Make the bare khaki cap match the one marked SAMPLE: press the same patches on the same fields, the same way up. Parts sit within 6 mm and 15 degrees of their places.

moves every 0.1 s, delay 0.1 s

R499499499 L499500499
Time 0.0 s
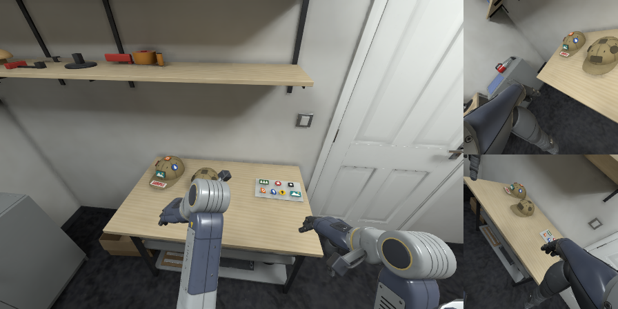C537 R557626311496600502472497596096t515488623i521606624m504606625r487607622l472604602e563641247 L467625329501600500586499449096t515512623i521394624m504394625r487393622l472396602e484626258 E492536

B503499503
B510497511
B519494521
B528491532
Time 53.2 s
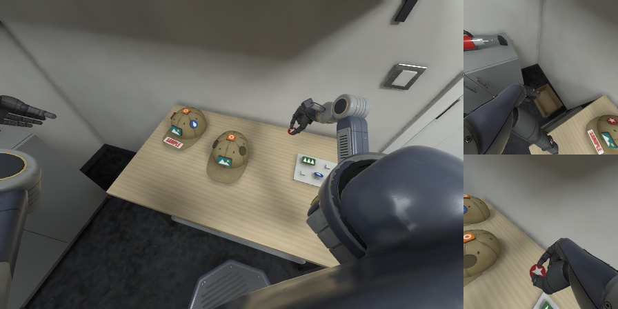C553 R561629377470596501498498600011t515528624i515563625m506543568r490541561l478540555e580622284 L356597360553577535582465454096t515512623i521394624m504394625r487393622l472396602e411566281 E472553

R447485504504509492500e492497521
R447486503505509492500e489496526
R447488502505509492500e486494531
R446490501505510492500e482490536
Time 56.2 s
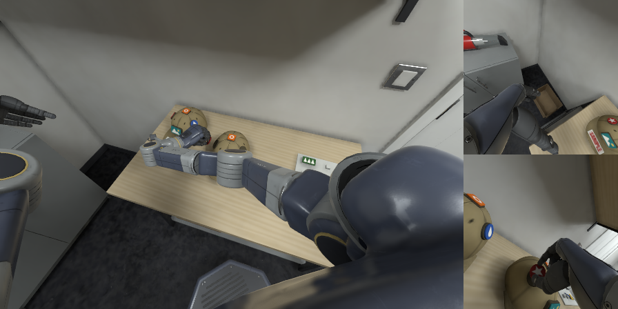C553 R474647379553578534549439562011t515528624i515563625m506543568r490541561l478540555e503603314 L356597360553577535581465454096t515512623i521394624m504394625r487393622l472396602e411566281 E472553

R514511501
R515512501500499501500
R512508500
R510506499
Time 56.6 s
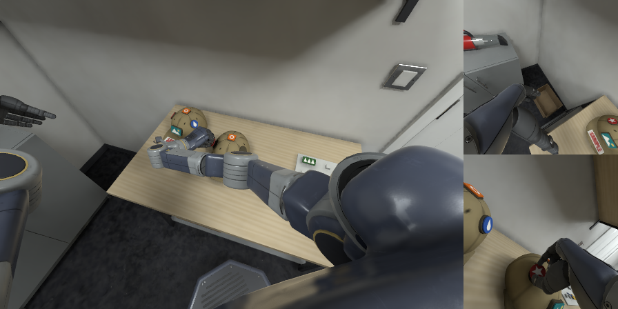C553 R479651380553578534549440563011t515528624i515564625m506543568r490541561l478540555e507606314 L356597360553577535581465454096t515512623i521394624m504394625r487393622l472396602e411566281 E472553

R508504498
hold
R503501499
hold
hold
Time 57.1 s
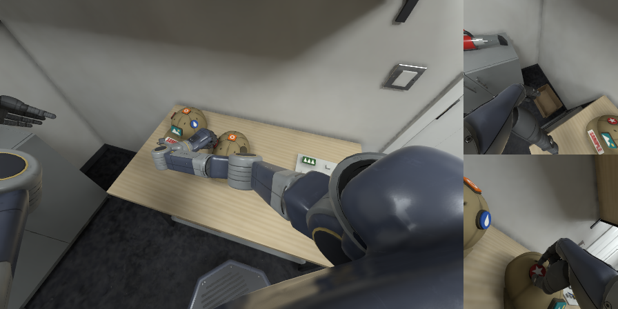C553 R481653380553578534549439563011t515528624i515564625m506543568r490541561l478540555e510608315 L356597360553577535581465454096t515512623i521394624m504394625r487393622l472396602e411566282 E472553

hold
R500499500
R497497500
R495497500
R496496499
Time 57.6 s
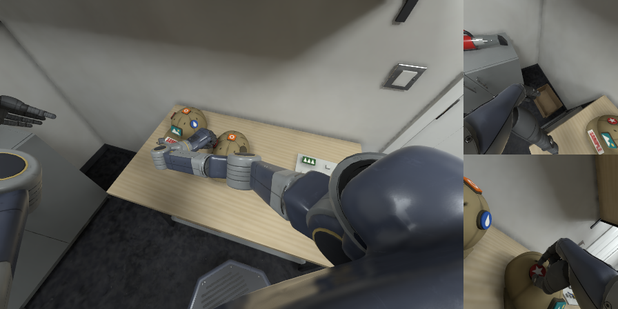C553 R480652380553578534549440563011t515528624i515564625m506543568r490541561l478540555e509607314 L356597360553577535581465454096t515512623i521394624m504394625r487393622l472396602e411566282 E472553

R499497499500500500500
R501498499
hold
hold
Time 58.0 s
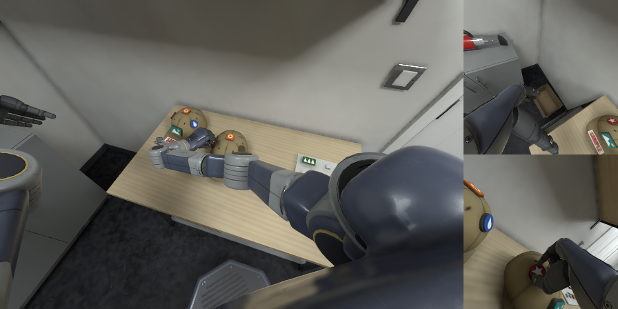C553 R478652380553578534549440563011t515528624i515564625m506543568r490541561l478540555e507606314 L356597360553577535581465454096t515512623i521394624m504394625r487393622l472396602e411566282 E472553

hold
R501500499t500503499i500497499
R500500499t500499500i500502500m500500502r500500502l501500502
R497498499t500495500i500507500m500499504r500498503l500500503
R493493499t500493500i500509500r500498503l500500503
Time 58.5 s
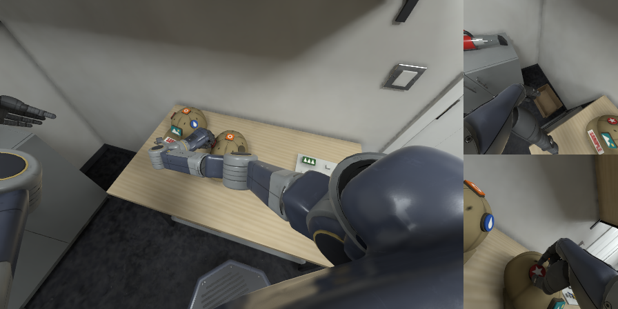C553 R478652380553578534549440563012t515528624i515564625m506543569r490541562l479540556e507606314 L356597360553577535581465454096t515512623i521394624m504394625r487393622l472396602e411566281 E472553

R486484496m500500503r500499503
R483475494l500500502
R498472497503503503500m500501502
R518475503506506506500r500501501
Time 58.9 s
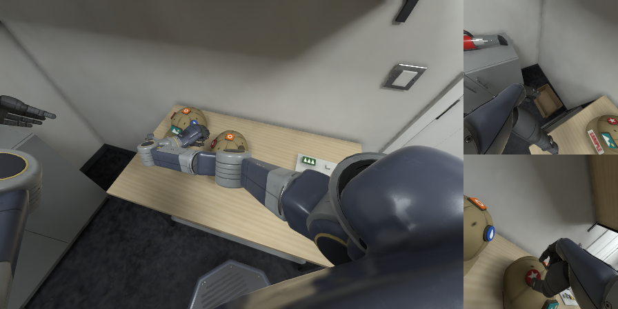C553 R472644379552578534550440562022t515521624i515573625m506543573r490540565l478540559e502602313 L357597360553577535581465454096t515512623i521394624m504394625r487393622l472396602e412566282 E472553

R530483504506507507500e528505515
R531490500505506506500e528512507
R530493498504505505500e523524491
R535494496504507506500e521533479
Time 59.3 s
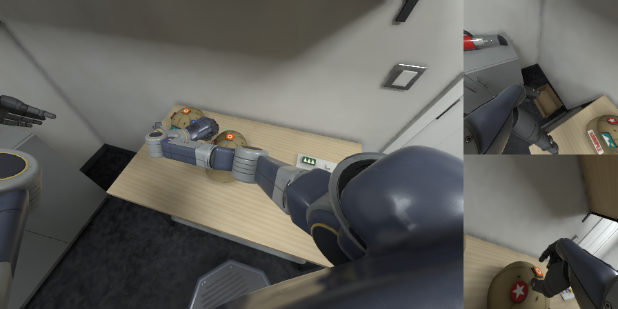C553 R483638379548580536561440552023t515521624i515573625m506543574r490540566l478540559e513605318 L356597360553577535581465454096t515512623i521394624m504394625r487393622l472396602e411566281 E472553

R546494495505509508500e525534474
R554495493506510510500e528531473
R557497492506511511500e525528470
R556500491504511511500e519525468
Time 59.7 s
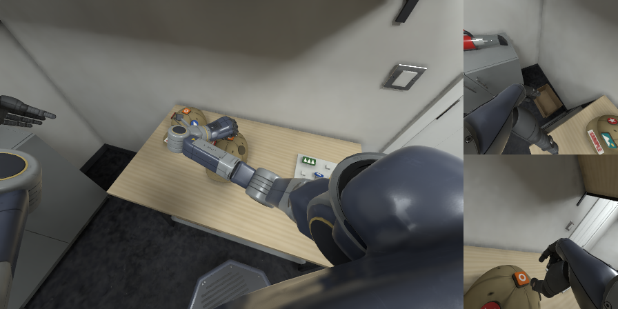C553 R503636377541584536575447539023t515521624i515573625m506543574r490540566l478540559e525620308 L356597360553577535581465454096t515512623i521394624m504394625r487393622l472396602e411566282 E472553

R555501490503510510500e514520468
R555501489502510510500e514515472
R555502489501511510500
R555503489500511510500
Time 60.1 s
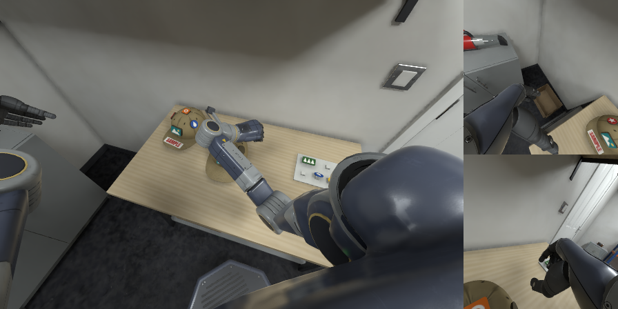C553 R526636373532589533588459525023t515521624i515573625m506543574r490540566l478540559e533629294 L356597360553577535581465454096t515512623i521394624m504394625r487393622l472396602e411566282 E472553

R554505489498511511500
R553506488497511511500
R553506487496512510500
R553507487495512510500
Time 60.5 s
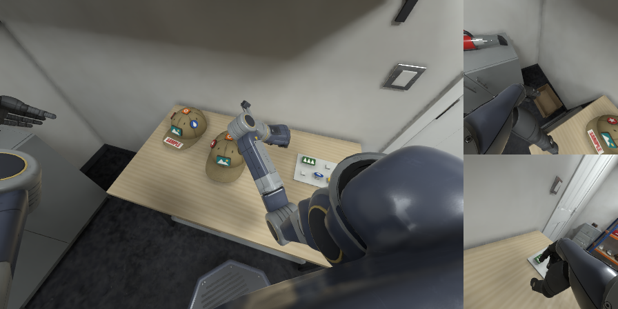C553 R549639368521594526596475510023t515521624i515573625m506543574r490540566l478540559e538632287 L356597360553577535581465454096t515512623i521394624m504394625r487393622l472396602e411566281 E472553

R553508487495512510500
R552509486494513509500
R551510485493513509500
R550513484492513509500
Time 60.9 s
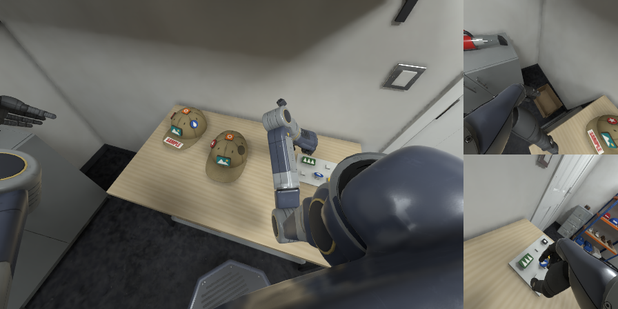C553 R569642363512598516599489495023t515521624i515573625m506543574r490540566l478540559e541633286 L356597360553577535581465454096t515512623i521394624m504394625r487393622l472396602e411566282 E472553

R549516483492514509500
R542519482491514508500
R527522482491512506500
R514519485493509504500
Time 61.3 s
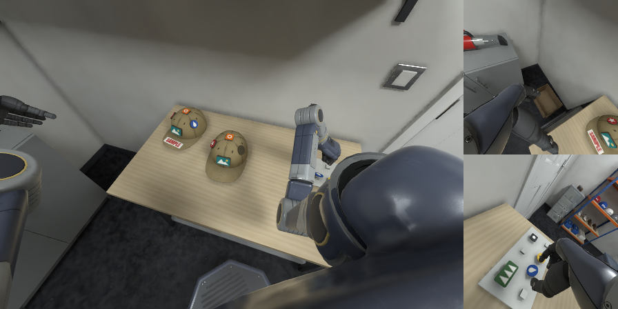C553 R590651354499600500596501473023t515521624i515573625m506543574r490540566l478540559e545631291 L356597360553577535582465454096t515512623i521394624m504394625r487393622l472396602e411566281 E472553

R505509492
R501502497
hold
hold
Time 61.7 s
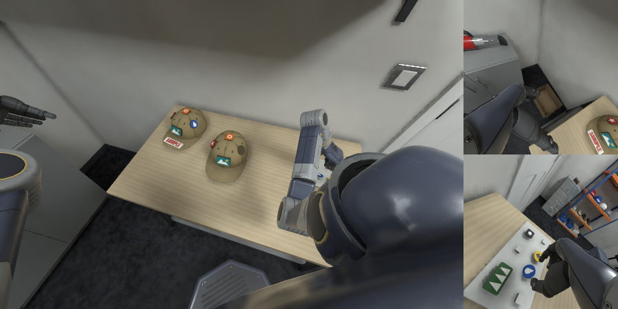C553 R592655351496600496595502468023t515521624i515573625m506543574r490540566l478540559e546631291 L356597360553577535582465454096t515512623i521394624m504394625r487393622l472396602e411566281 E472553

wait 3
R499499499
hold
R499500499
hold
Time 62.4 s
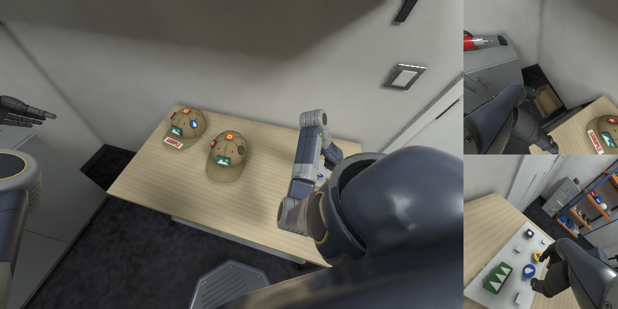C553 R592655351496600496595502468023t515521624i515573625m506543574r490540566l478540559e545631291 L356597360553577535582465454096t515512623i521394624m504394625r487393622l472396602e411566281 E472553

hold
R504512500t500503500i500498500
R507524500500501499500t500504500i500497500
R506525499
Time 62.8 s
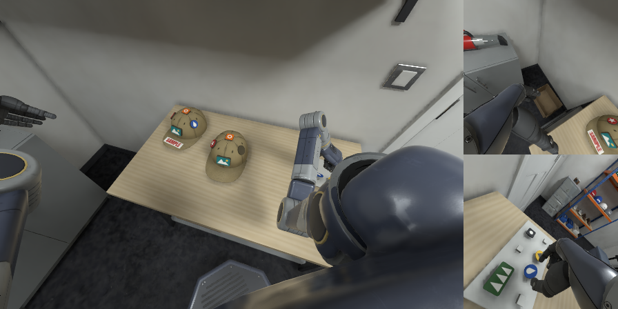C553 R592657351496600496595502468022t515521624i515573625m506543574r490540566l478540559e545631291 L356597360553577535582465454096t515512623i521394624m504394625r487393622l472396602e411566282 E472553

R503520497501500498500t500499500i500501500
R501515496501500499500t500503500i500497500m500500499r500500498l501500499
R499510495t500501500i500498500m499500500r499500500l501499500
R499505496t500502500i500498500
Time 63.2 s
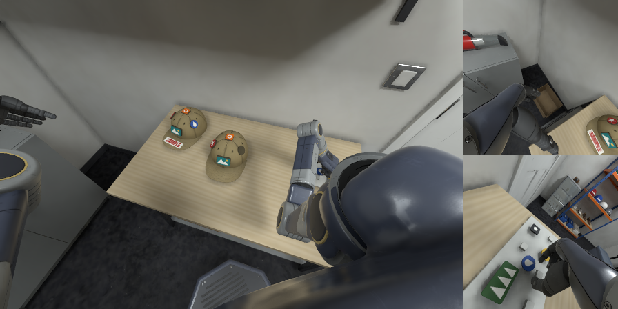C553 R594667351498600497594501467019t515523624i515571625m507543574r490540566l478540559e545632288 L356597360553577535582465454096t515512623i521394624m504394625r487393622l472396602e411566281 E472553

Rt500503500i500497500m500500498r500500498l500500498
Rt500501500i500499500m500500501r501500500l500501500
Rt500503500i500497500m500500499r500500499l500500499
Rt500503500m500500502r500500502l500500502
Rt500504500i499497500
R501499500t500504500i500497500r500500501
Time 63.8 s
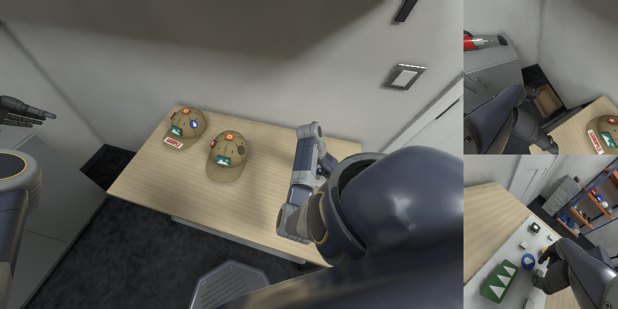C553 R594668350498600497594501467012t515528624i516567625m506543573r490540565l478539559e545632287 L356597360553577535582465454096t515512623i521394624m504394625r487393622l472396602e411566281 E472553

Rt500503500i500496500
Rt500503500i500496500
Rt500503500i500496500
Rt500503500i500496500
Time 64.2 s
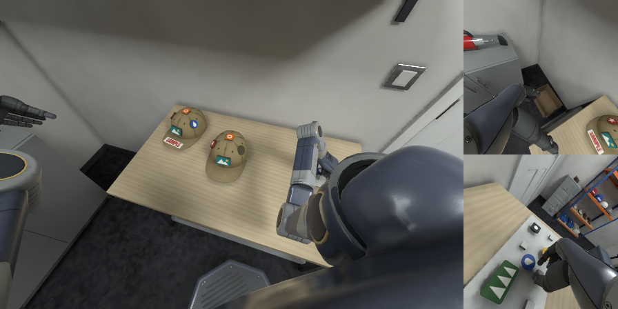C553 R594668350498600497594501467006t515532624i515563625m506543574r490540566l478539560e545632287 L356597360553577535582465454096t515512623i521394624m504394625r487393622l472396602e411566281 E472553

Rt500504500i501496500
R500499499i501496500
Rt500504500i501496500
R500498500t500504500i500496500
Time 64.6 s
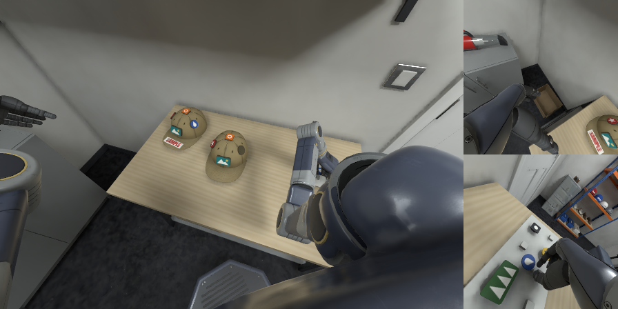C553 R594668350498600497594501467000t515536624i516558625m506543574r490540566l478539560e545632287 L356597360553577535582465454096t515512623i521394624m504394625r487393622l472396602e411566281 E472553

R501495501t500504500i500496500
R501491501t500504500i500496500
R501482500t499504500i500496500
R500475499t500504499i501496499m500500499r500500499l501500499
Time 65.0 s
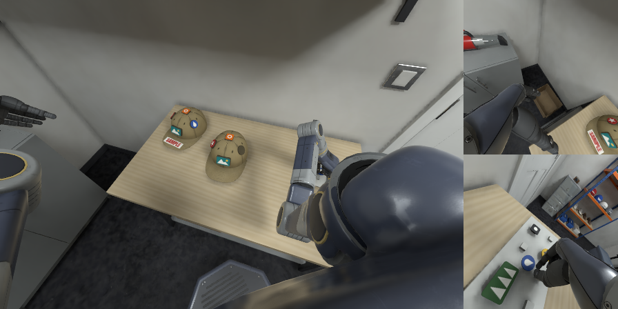C553 R594666351498600497594501467000t515540624i516554626m506543574r490540566l478539560e545632288 L356597360553577535582465454096t515512623i521394624m504394625r487393622l472396602e411566281 E472553

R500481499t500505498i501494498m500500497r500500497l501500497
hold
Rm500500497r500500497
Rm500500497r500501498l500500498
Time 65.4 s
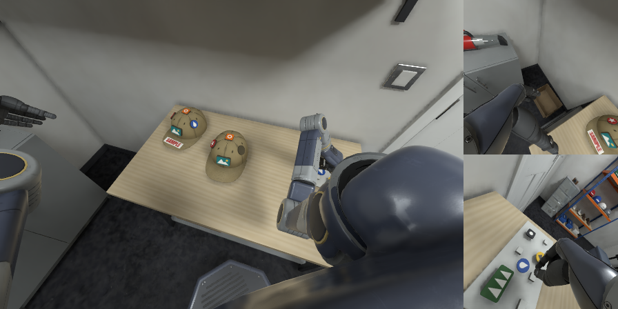C553 R594659351498600497594501467000t515541624i517553626m506543572r490540564l479539558e545631290 L356597360553577535582465454096t515512623i521394624m504394625r487393622l472396602e411566282 E472553

R500499499501499500500r500500498
R501499499502494500500t500499500i500501500m500500499r500501500l500500499
R503498498502489501500t500488501i499512501m500500503r500500502l500500502
R504498497503484502500t500481500i498519500m500500505r500500504l500500504
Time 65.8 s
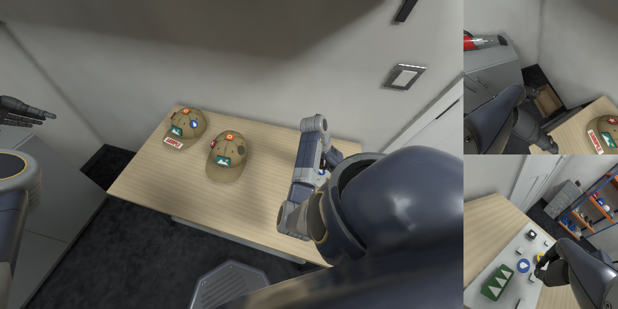C553 R595659351498600498596501473000t515540624i516553626m506543569r490540562l479539556e545632289 L356597360553577535582465454096t515512623i521394624m504394625r487393622l472396602e411566281 E472553

R505498497504482503500t500482500i499518500m500499503r500499503
R505498497504481503500m500500502r500500502
R505497497504481503500
R505498497504482504500
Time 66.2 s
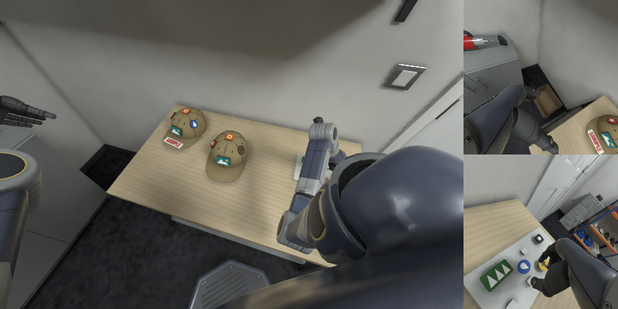C553 R596659350494600502600506500021t515522624i515572626m506543574r490540566l479539560e545634282 L356597360553577535581465454096t515512623i521394624m504394625r487393622l472396602e411566282 E472553

R505498498504482504500
R505498498505482503500
R505498498505482503500
R506498498504482504500
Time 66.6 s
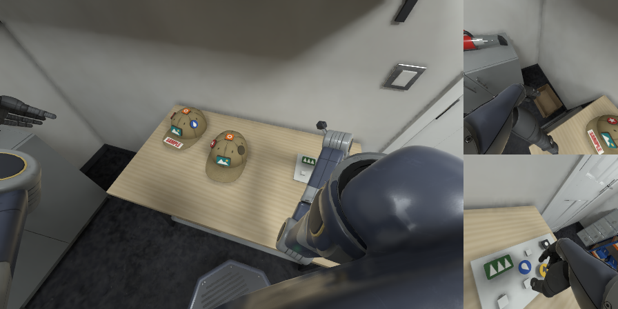C553 R598658350487599506595511528023t515521624i515573626m506543574r490540566l479539560e544635277 L356597360553577535582465454096t515512623i521394624m504394625r487393622l472396602e411566281 E472553

R506498499503482504500
R506498499504482504500
R505499499504482504500
R506499499504482504500
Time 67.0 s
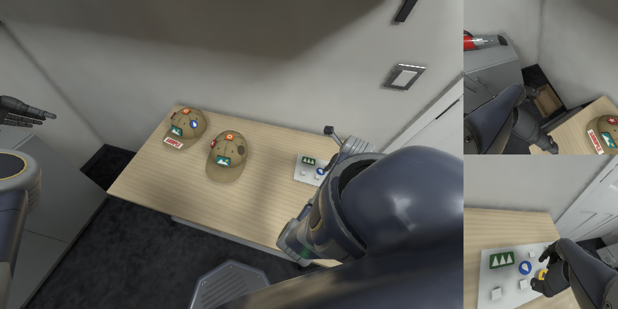C553 R600657350479598506583514553023t515521624i515573626m506543574r490540566l479539560e545635276 L356597360553577535582465454096t515512623i521394624m504394625r487393622l472396602e411566281 E472553

R506499500504482504500
R506499500504483504500e511498506
R505499500504483505500
R505499500504483505500
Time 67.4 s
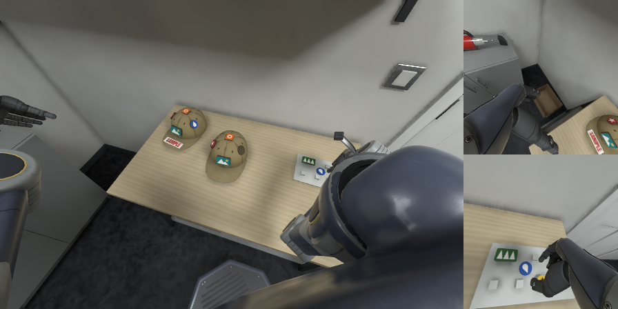C553 R603657350472596505565515574023t515521624i515573626m506543574r490540566l479539560e548634278 L356597360553577535581465454096t515512623i521394624m504394625r487393622l472396602e411566282 E472553

R505499501504483504500
R506499501504483504500
R505500501504484505500
R505500501504484505500
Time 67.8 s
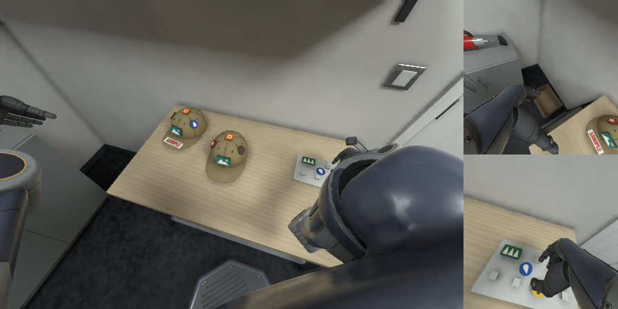C553 R604657351465594503546514588023t515521624i515573626m506543574r490540566l479539560e554632283 L356597360553577535582465454096t515512623i521394624m504394625r487393622l472396602e411566282 E472553

R505500502505484505500
R504501502505484505500
R503502502504484504500
R503502502504484504500
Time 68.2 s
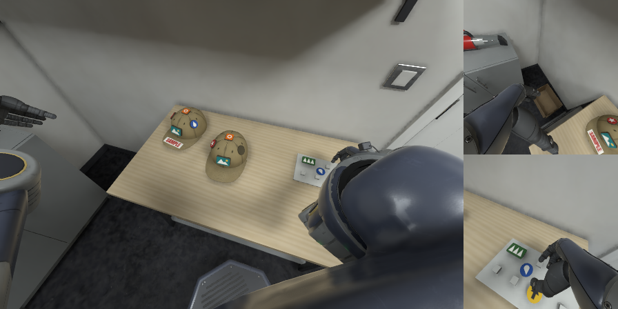C553 R606657352457590499519510598023t515521624i515573626m506543574r490540566l479539560e561629288 L356597360553577535582465454096t515512623i521394624m504394625r487393622l472396602e410566281 E472553

R503502502505484505500
R502503502505484505500
R501504502505485505500
R499503501504487504500
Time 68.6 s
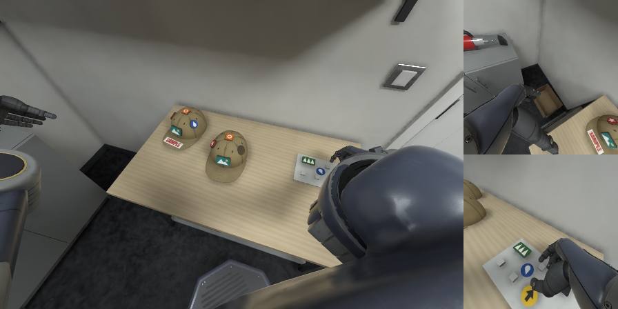C553 R607659353451587494494504600023t515521624i515573626m506543574r490540566l479539560e570624292 L356597360553577535582465454096t515512623i521394624m504394625r487393622l472396602e410566281 E472553

R499502500504490503500
R499500499503494502500
hold
R500499499
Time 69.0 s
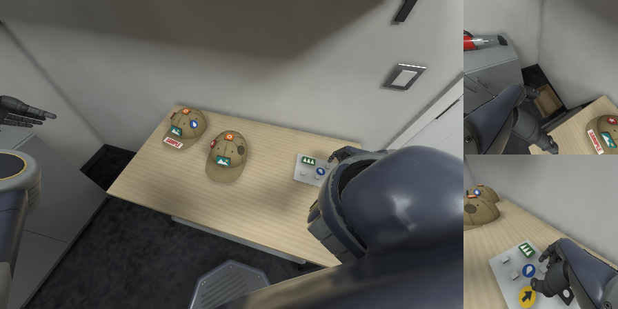C553 R606660353449585492481498598023t515521624i515573626m506543574r490540566l479539560e575620295 L356597360553577535582465454096t515512623i521394624m504394625r487393622l472396602e410566281 E472553

hold
hold
R490508500t500504500i499496500
R481517502499500499500i500495499m500500499l500500499
R481519502i500496500m500501500l500499500
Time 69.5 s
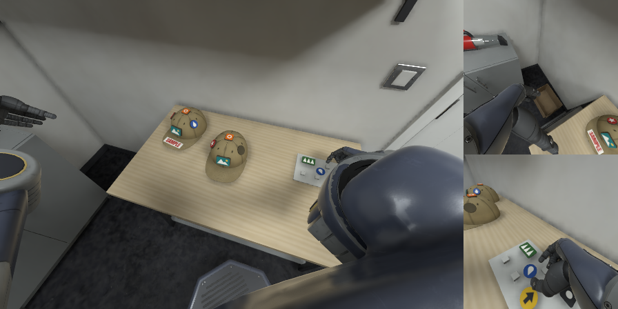C553 R604663354449585491481499598020t515522624i515571626m506543574r490540566l479539560e574621295 L356597360553577535582465454096t515512623i521394624m504394625r487393622l472396602e410566281 E472553

R487516501500500499500t500503499i500496499m500501500
R493513500t500503499i500496499m500500498r500500498l501500498
R497510499t500500501i499500500m500500501r499500500l501500500
R499506499t500499501i500502501r500500501
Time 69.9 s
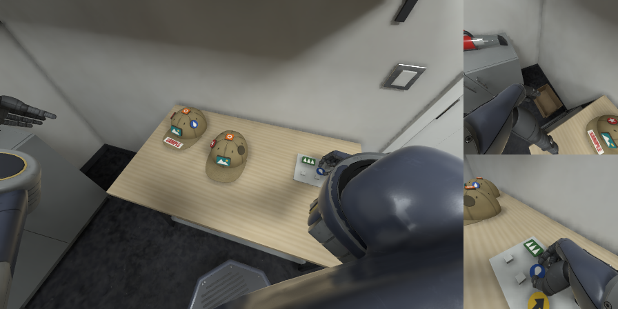C553 R599669355450586491481500598015t515526624i515567625m506544573r490540565l478539559e569624293 L356597360553577535582465454096t515512623i521394624m504394625r487393622l472396602e411566281 E472553

Ri500502501l500500501
hold
Ri500501500
Rt500505500i500496500
Rt500506500i500495500
Ri500495500
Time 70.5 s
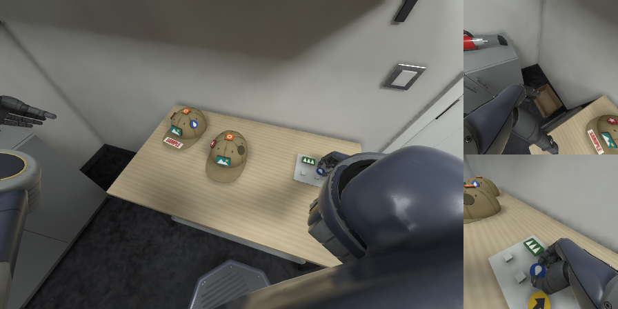C553 R599670355450586491481499598014t515526625i515567626m506544574r490540566l479539559e569624293 L356597360553577535582465454096t515512623i521394624m504394625r487393622l472396602e410566281 E472553

Rt499506500i500493500
Rt499506500i500498500
R499500499t499503499i500496499
Rt500505498i501494498m500500498r500500498l500500499
Rm500500497r500500497l500500498
Rl501500497
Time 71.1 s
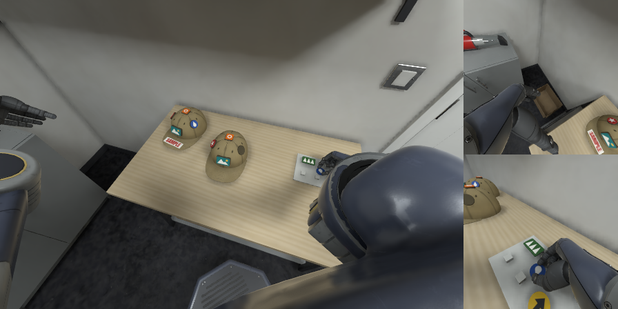C553 R599670355450586491481499598010t516530625i515565626m506544575r490540566l479539559e569624293 L356597360553577535582465454096t515512623i521394624m504394625r487393622l472396602e410566282 E472553

R500499498m500500497r500500497
R500498498
R500495499m500500497r500501498l500501499
R500491499
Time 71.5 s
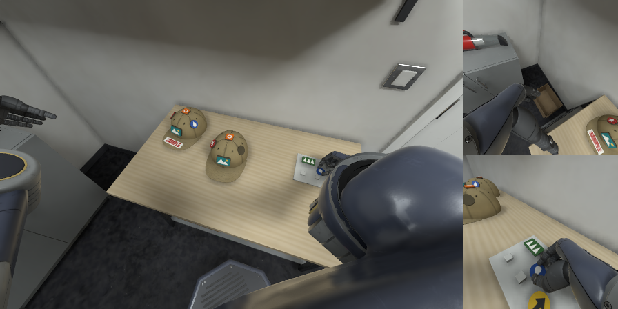C553 R599670355450586491481500598010t516529625i516564626m506544570r490540562l479539556e569624293 L356597360553577535582465454096t515512623i521394624m504394625r487393622l472396602e410566281 E472553

R499481499
R499474499
R500481499
R500492499
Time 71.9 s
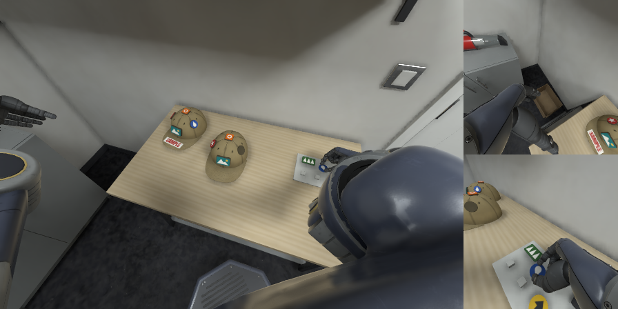C553 R599663355450586491481500598010t516529625i516564626m507544569r490541561l479540556e569624293 L356597360553577535582465454096t515512623i521394624m504394625r487393622l472396602e410566281 E472553

hold
hold
R496496503498504503500
R491492506496509505500
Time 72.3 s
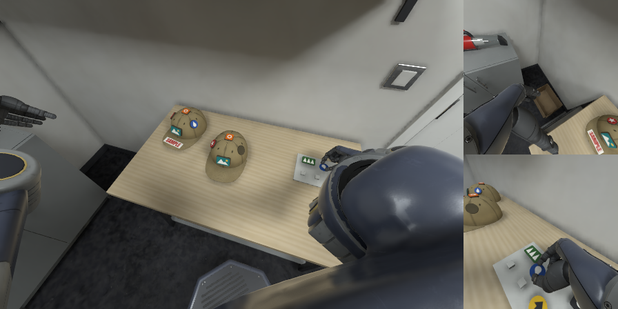C553 R599661355450586491481500598010t516529625i516564626m507544569r490541561l479540556e569624293 L356597360553577535582465454096t515512623i521394624m504394625r487393622l472396602e410566281 E472553

R487489507495512506500
R485488507494514506500
R483489506494515507500
R482490505494516507500
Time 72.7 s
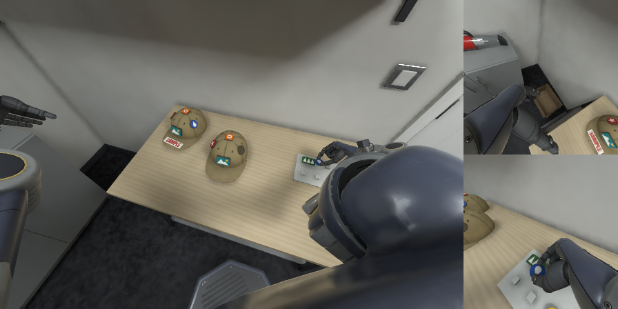C553 R594657358441581494498506600010t516529625i516564626m507544569r490541561l479540556e564626293 L356597360553577535582465454096t515512623i521394624m504394625r487393622l472396602e410566281 E472553

R481490504494516507500
R480491503494515507500
R480492502493515507500
R480492501493515506500
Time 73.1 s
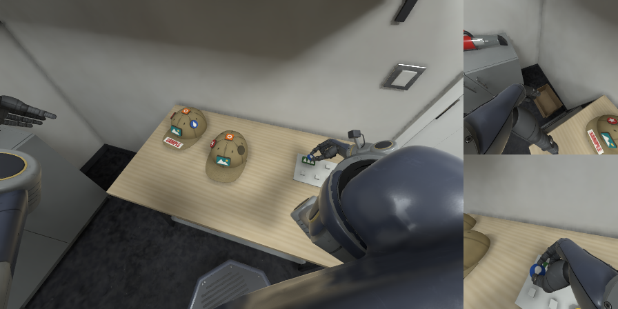C553 R584653361432573502523518596010t516529625i516564626m507544569r490541561l479540556e557630290 L356597360553577535582465454096t515512623i521394624m504394625r487393622l472396602e411566281 E472553

R480492501494516506500
R479493501494516506500
R478494500494516506500
R478494499494516507500
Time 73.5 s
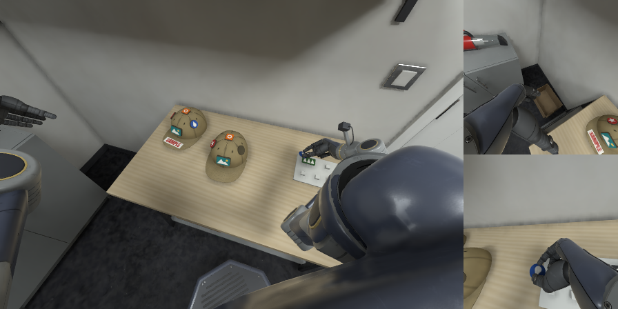C553 R575649363428568513543530585010t516529625i516564626m507544569r490541561l479540556e549633284 L356597360553577535582465454096t515512623i521394624m504394625r487393622l472396602e411566282 E472553

R479494499494516507500
R479494499494516506500
R478495499494516506500
R477495499494516506500
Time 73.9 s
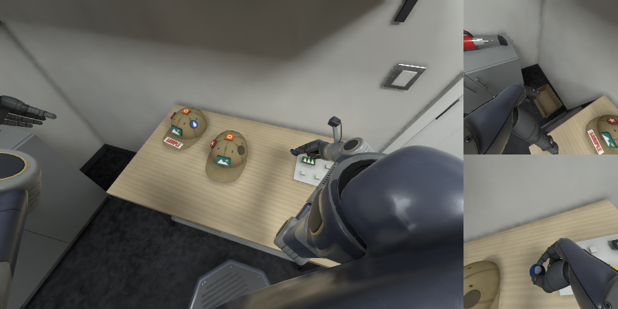C553 R565647363426563525558542570010t516529625i516564626m507544569r490541561l479540556e543635277 L356597360553577535582465454096t515512623i521394624m504394625r487393622l472396602e411566282 E472553

R477496498494516506500
R478496498494516506500
R478496498494517506500
R477497498495517505500
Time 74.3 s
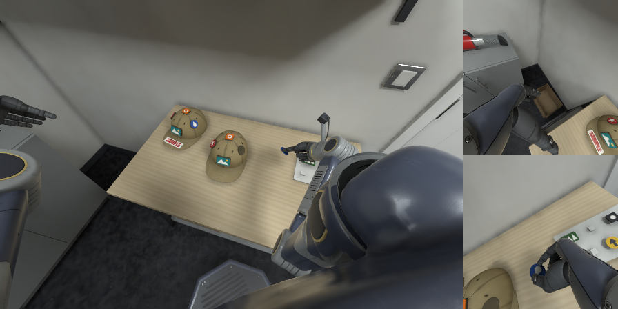C553 R556645363428559537569553549010t516529625i516564626m507544569r490541561l479540556e540636269 L356597360553577535582465454096t515512623i521394624m504394625r487393622l472396602e411566282 E472553

R477497497495517505500
R477497497495517506500
R477498498495517506500
R477499498494517506500
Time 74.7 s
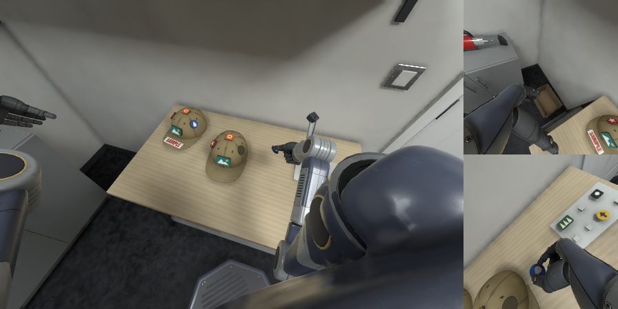C553 R546644363435557551575561526010t516529625i516564626m507544569r490541561l479540556e540636263 L356597360553577535582465454096t515512623i521394624m504394625r487393622l472396602e411566282 E472553

R477499498494517506500
R477499498495517506500
R477500498495517506500
R477501498495518506500
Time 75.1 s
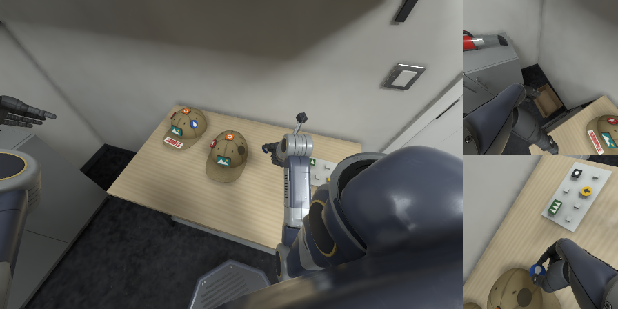C553 R537644363444557560573568505010t516529625i516564626m507544569r490541561l479540556e541636263 L356597360553577535582465454096t515512623i521394624m504394625r487393622l472396602e411566282 E472553

R476502498495518506500
R476502499496517506500
R477504500496517506500
R479506501496517506500
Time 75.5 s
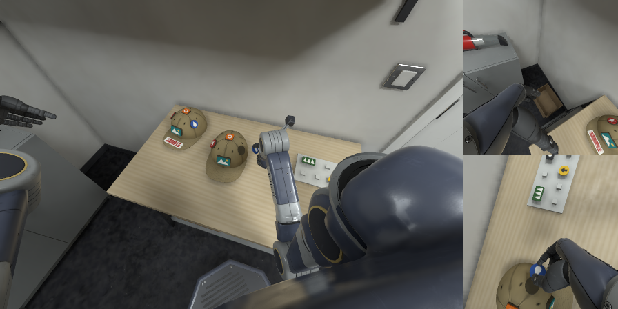C553 R527645363456557570565573481010t516529625i516564626m507544569r490541561l479540556e541636267 L356597360553577535582465454096t515512623i521394624m504394625r487393622l472396602e411566282 E472553

R482508501496515505500
R486508501497512504500
R493504501498508503500
R499501500
